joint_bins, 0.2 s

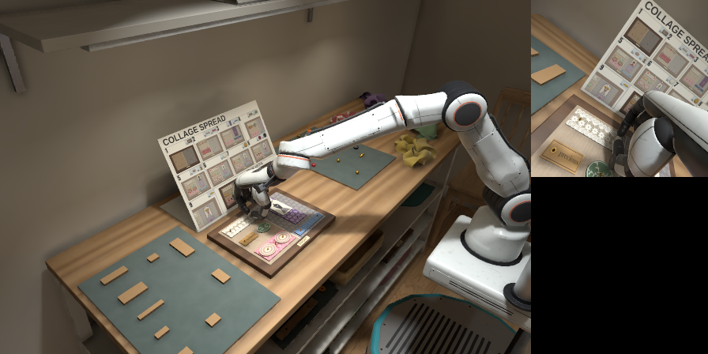R joints -42 34 82 -51 48 55, 655 431 31, 0 0 -100, 100 -2 0, 0, tips 24 51 155, 26 80 157, 9 64 89, -14 60 80, -31 60 72. Torso joints 379. Base. Camera 9 1129 790, 54 -64 -54, -75 -66 3

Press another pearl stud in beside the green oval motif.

128 129 129 127 126 130 0 129 133 125 129 123 124 128 128 128 128 128 128 128 127 128 128 128 128 128
